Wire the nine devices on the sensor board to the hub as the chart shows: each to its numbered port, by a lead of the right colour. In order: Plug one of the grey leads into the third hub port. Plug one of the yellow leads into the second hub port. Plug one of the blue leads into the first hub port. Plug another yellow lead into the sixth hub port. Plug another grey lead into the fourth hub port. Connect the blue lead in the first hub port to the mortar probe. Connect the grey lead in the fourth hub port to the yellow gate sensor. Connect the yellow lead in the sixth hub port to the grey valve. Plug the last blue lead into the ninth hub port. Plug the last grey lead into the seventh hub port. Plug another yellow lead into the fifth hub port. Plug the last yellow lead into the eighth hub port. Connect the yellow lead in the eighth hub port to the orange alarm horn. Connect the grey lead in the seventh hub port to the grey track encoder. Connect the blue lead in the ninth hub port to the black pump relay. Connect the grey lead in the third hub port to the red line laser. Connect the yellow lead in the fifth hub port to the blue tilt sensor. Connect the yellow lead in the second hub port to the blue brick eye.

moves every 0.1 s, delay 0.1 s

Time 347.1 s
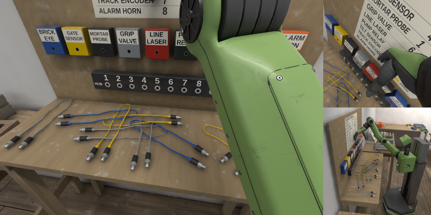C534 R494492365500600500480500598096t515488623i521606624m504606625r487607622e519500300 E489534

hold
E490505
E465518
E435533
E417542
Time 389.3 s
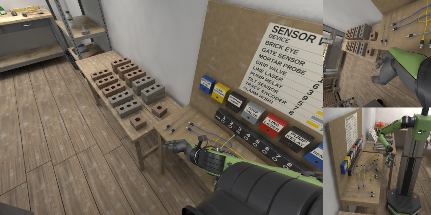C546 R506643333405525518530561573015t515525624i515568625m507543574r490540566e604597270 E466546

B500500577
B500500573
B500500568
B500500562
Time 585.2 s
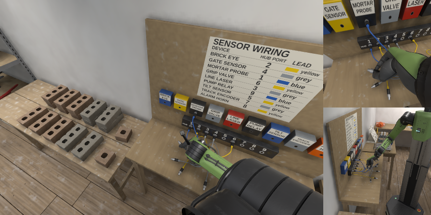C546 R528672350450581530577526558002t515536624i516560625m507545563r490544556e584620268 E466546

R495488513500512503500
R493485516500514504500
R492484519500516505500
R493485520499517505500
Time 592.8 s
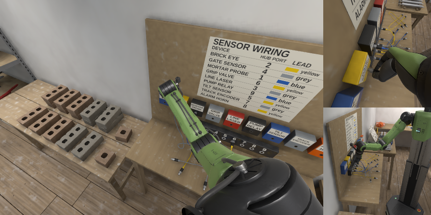C546 R523650392486582555576544453001t517536624i516561625m507545562r490544556e539616314 E466546

hold
Rt501514496m500500501
R500500499500499500500
R498500495501497500500
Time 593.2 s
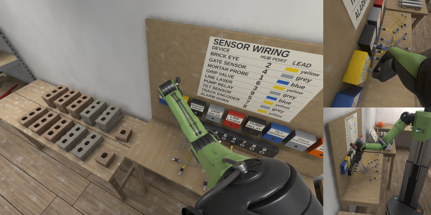C546 R523650392486582555576544453002t517536624i516561625m507545562r490544556e540617314 E466546

R497500491501495500500
R498500493501494499500
R500500499501493499500
R501500503500495499500
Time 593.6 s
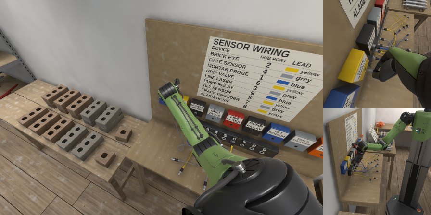C546 R522650390483582555579544459001t516536624i517560625m507545563r490544556e541618311 E466546

R501500503
hold
hold
R500499500
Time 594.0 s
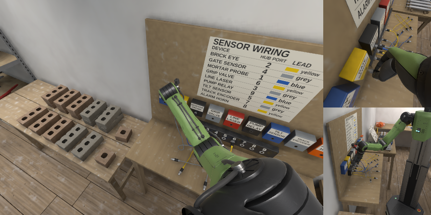C546 R522650390482582555582544462001t516536624i517560625m507545563r490544556e542618311 E466546

hold
Rt502515494
hold
hold
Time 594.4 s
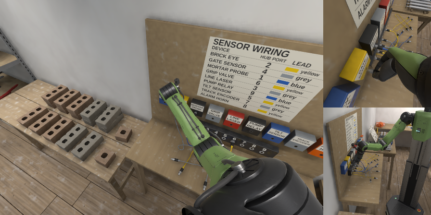C546 R522650391482582555582544462001t516536624i517560625m507545563r490544556e542618311 E466546

hold
hold
hold
hold
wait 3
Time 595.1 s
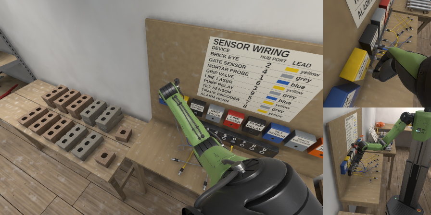C546 R522650391482582555582544462001t516536624i517560625m507545563r490544556e542618311 E466546

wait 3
R500500501498502500500
R501499503496504500500
R501499504496504500500
R502500504
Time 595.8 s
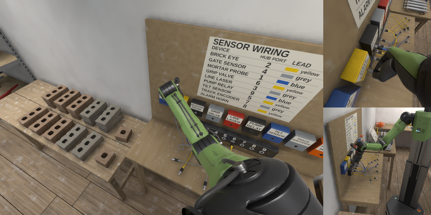C546 R523650392484584552580542458001t516536624i517560625m507545563r490544556e540617313 E466546

R502500505
R502499505
R501498504t503516495i502483494
Rt503519493i503479492
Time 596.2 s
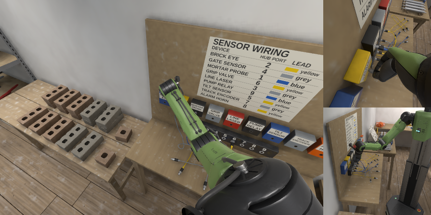C545 R523650393485584552580541456001t516537624i516560625m507545563r490544556e539616315 E466546

Rt504523491i504476490
Rt504526488i505473487
Rt505529486i506470485
Rt505532484i507467482
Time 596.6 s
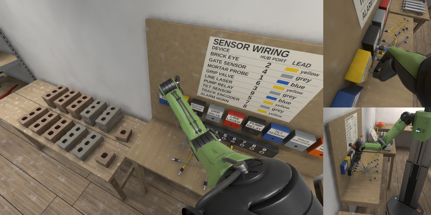C546 R523650393485584552580542456000t517543622i517553623m507545563r490544556e539615315 E466546

Rt502523488i504478488
Rt502524487i505477487r500499500
Rt498497503i499504503m499499512r500496510
Rt499498503
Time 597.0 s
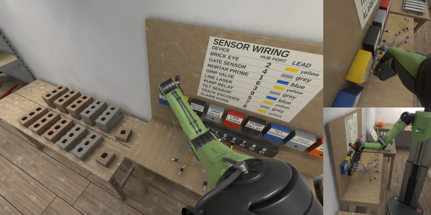C546 R523650394484584552580542456000t516544622i517553623m507545563r490543556e539615315 E466546

R500501500t499499502i500502502
Ri500497500
Ri500495500
hold
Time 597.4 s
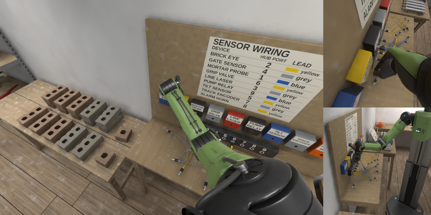C546 R523650394484584552580542456000t515542624i516556626m506544574r490540566e539615315 E466546

Rt500505498i501494498
Rt501516494i503485493m500500497r500500497
Rt500507498i501494498
R499500499t500505499i500496499m500500497r500500497
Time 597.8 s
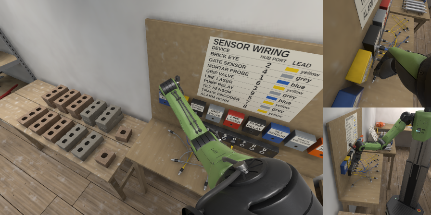C546 R523650394484584552580542456000t515543624i517553625m506544573r490540564e539615315 E466546

R499500498i500496499m500500497r500500497
Rm500500497r500501498
Rt501504498i501496498m500500497
Rr500501499
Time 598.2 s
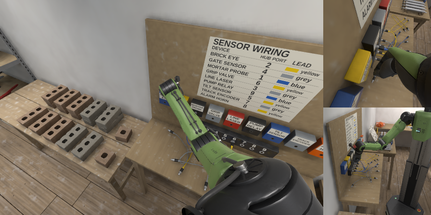C546 R523650393484584552580542456000t515543625i516554626m506544569r490540561e539616315 E466546

hold
Rt500504499i501496499
hold
hold
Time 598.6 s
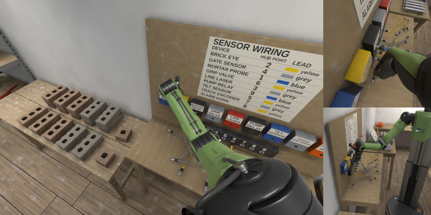C546 R523650393484584552580542456000t515543624i517554626m506544568r490541560e539616315 E466546

Ri500496499
hold
hold
hold
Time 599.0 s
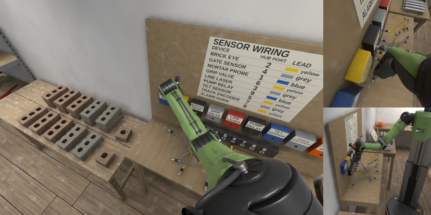C546 R523650393484584552580542456000t515543624i516554626m506544568r490541560e539616315 E466546

hold
Rt500503499
Ri501497499
hold
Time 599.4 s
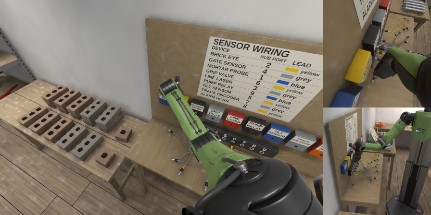C546 R523650393484584552580542456000t515543624i516554626m506544568r490541560e539616315 E466546

hold
Rt500499499i500500499m500500501r500500501
Rt500487500i499511500m500500503r500500503
Rt500477500i498520500m500500505r500499505
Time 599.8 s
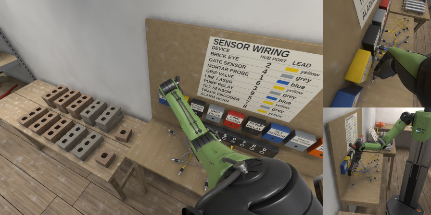C546 R523650393484584552580542456000t515542624i517555625m506544568r490541561e539616315 E466546

Rt500477500i498521500m500500505r500499505
Ri499513500
Rt500494500
hold
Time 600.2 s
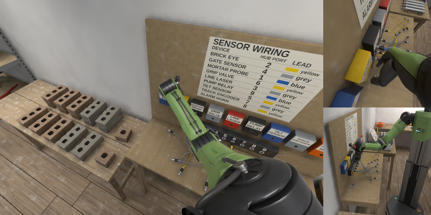C546 R523650393484584552580542456027t515518624i515576626m506544574r490540566e539616315 E466546

hold
R500495496
R501488491501500499500t500501500i500499500
R502484488504499499500
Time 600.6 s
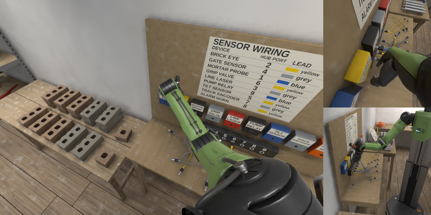C546 R523648392485584552580541457028t515517624i515576626m506544574r490540566e540616314 E466546

R501483486507498499500
R501485486508497500500
R501487488508497500500
R502489490507497500500
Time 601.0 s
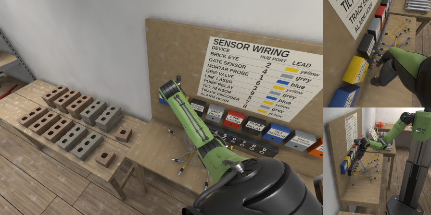C546 R524641387483578560582545464027t515518624i515576626m506544574r490540566e545619310 E466546

R502492492505498500500
R501496495503499500500
R500498498
hold
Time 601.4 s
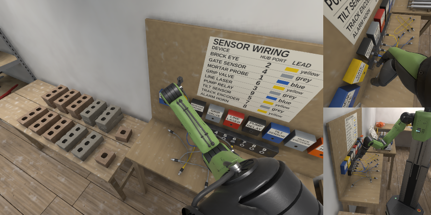C546 R524638384482574565582547469026t515518624i515576626m506544574r490540566e550620307 E466546

R499500500
hold
hold
R496501495500496500500t500505500i500494500
R490502490500491500500
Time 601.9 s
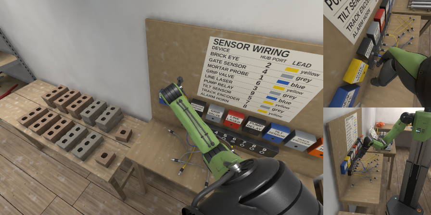C546 R524638384481574564583547469026t515518624i515576626m506544574r490540566e550621306 E466546

R485502484500487500500i500494500
R482502481500485500500t500504500i500496500
R480503479500483500500i500495499
R479503478500482500500t501513497i501486496m500500498r500501498
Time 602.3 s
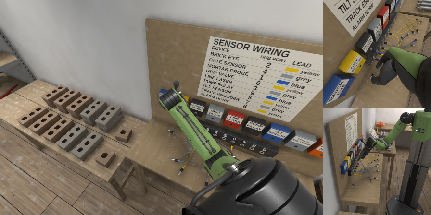C546 R518639378471574560587547484018t515523624i515569626m506544574r490540566e551623301 E466546

R479503476500482500500t500502499i500496499m500499500r500501500
R479503476500482500500t500499501i500504501m500500501r500500501
R479503476500483501500i499508502
R480503476501483501500t500497501
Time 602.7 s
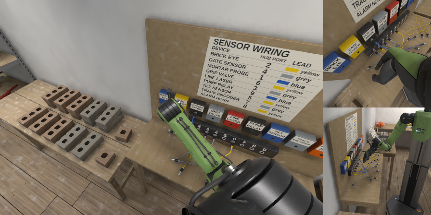C546 R509640367456574551588547508010t515529623i516563624m506543574r490541566e551628293 E466546

R482503477501484501500
R484502480501486501500
R486502483501488500500
R489501487501490500500
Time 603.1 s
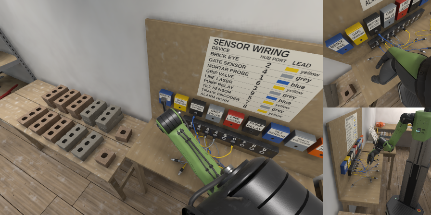C546 R500641356444573539583548531015t515526624i515568625m506544575r490540567e551632283 E466546

R493501493
hold
R499500500500500500500
hold
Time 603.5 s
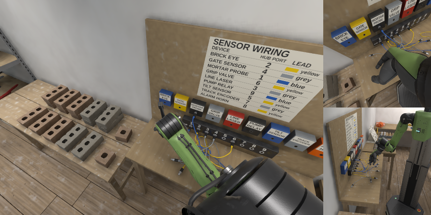C546 R498642353441573535580548536015t515526624i515568625m506544575r490540567e550632281 E466546

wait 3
R499500500
hold
R499500500500500500500
hold
hold
B500500503
B500500513
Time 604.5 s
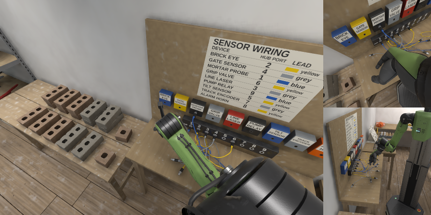C546 R498642353441572535580548536015t515526624i515568625m506544575r490540567e550633281 E466546

B500500527
B500500541
B500500553
R498500500 B500500562
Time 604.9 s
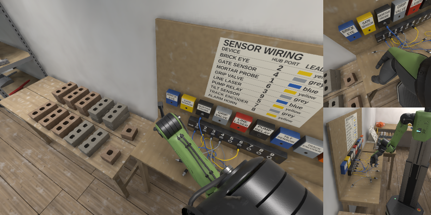C546 R498642353441572535580548536015t515526624i515568625m506544575r490540567e550633281 E466546

B500500568
B500500572
B500500574
R499500499500500500500 B500500573
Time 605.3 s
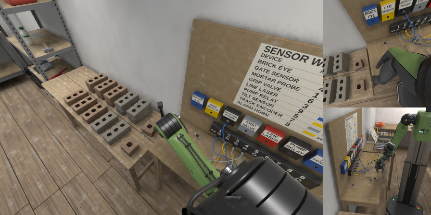C546 R497642353441572535580548536015t515526624i515568625m506544575r490540567e548633282 E466546

B500500568
B500500560
R501500500 B500500550
B500500539
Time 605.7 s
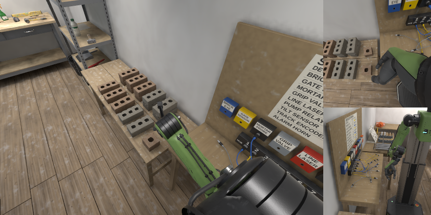C546 R497642353441572535580548536015t515526624i515568625m506544575r490540567e550633281 E466546

B500500526
B500500512
R501500499 B507500502
B521500499
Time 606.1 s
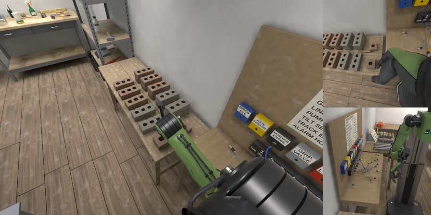C546 R498642353441573535580548536015t515526624i515568625m506544575r490540567e550633281 E466546

B536500499
R496502506 B547500500
B552500500
B550500500
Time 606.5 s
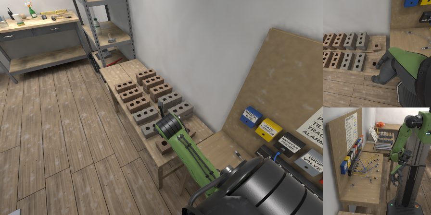C545 R498642353441572535580548537015t515526624i515568625m506544575r490540567e549633282 E466546

B541500500
B527500500
B511500499
B501500494
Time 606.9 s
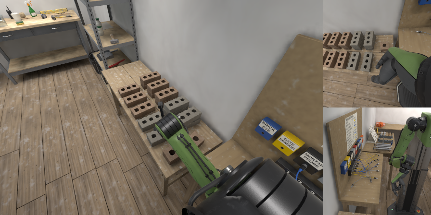C546 R498642353441573535580548536015t515526624i515568625m506544575r490540567e551632280 E466546

B498500485
B499500474
B500500464
R500501502 B500500455
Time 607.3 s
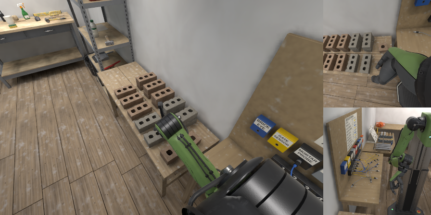C545 R498642354441572535580548536015t515526624i515568625m506544575r490540567e550633282 E466546

B500500447
R502499498500500500500 B500500440
B500500434
B500500428
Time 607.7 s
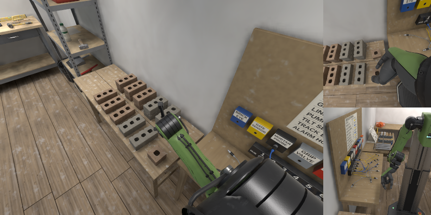C546 R498642353441573535580548536015t515526624i515568625m506544575r490540567e552633280 E466546

B500500424
B500500422
B500500420
R501500500 B500500420
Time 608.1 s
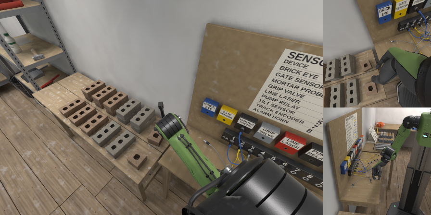C546 R498642353441573535580548536015t515526624i515568625m506544575r490540567e550632281 E466546

B500500421
B500500423
B500500427
B500500432
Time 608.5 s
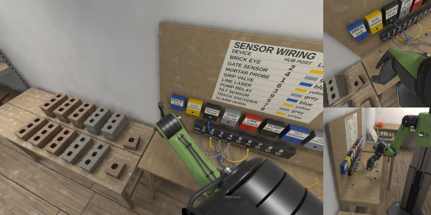C546 R498642353441573535580548536015t515526624i515568625m506544575r490540567e550633281 E466546

B500500438
B500500445
R499499500 B500500453
B500500462
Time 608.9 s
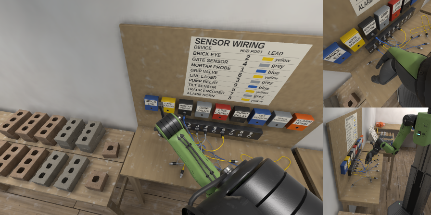C546 R498642353441573535580548536015t515526624i515568625m506544575r490540567e550633281 E466546

R499500500 B500500472
B500500482
B500500492
R499500500
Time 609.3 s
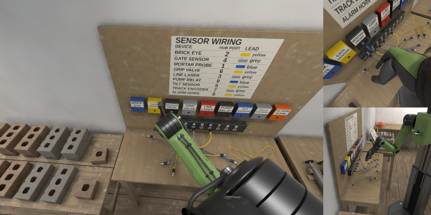C546 R498642353441573535580548536015t515526624i515568625m506544575r490540567e550633281 E466546

hold
hold
hold
hold
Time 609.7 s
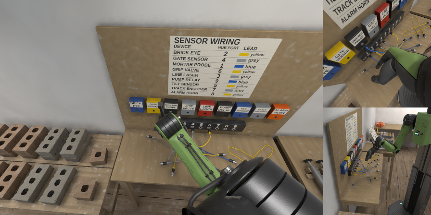C546 R498642353441573535580548536015t515526624i515568625m506544575r490540567e550633281 E466546

R500501500
R500505500e500506500
R500513500e500513500
R500519500e500519500
R500524500e501521498
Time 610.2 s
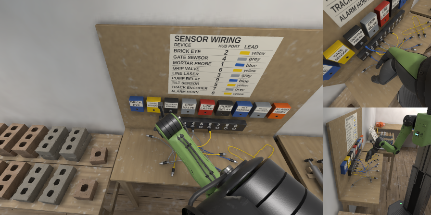C546 R498642353441573535580548536015t515526624i515568625m506544575r490540567e550633281 E466546

R499526500e501522497
R499524499e500522498
R500523499e500522499
R500521500e500522500
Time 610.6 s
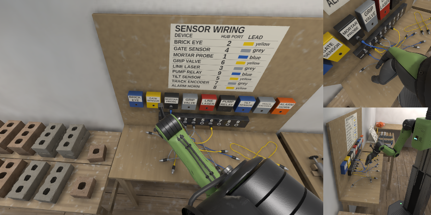C546 R498643353441573535580548536015t515526624i515568625m506544575r490540567e550633280 E466546

R500522500e500521500
R499521500e500521500
R499521500e500521500
R500519500e500521501
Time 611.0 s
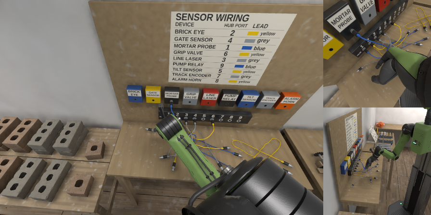C546 R498644353441573535580548536015t515526624i515568625m506544575r490540567e550633280 E466546

R500515499e499520503
R500509499e498514503
R499503500
hold
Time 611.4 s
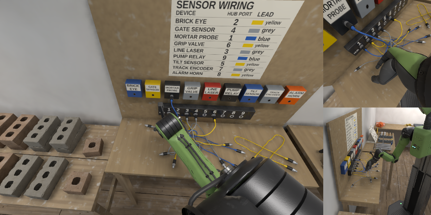C546 R498642353441573535580548536015t515526624i515568625m506544575r490540567e550633281 E466546

R500500500
hold
hold
R496502504502496500500
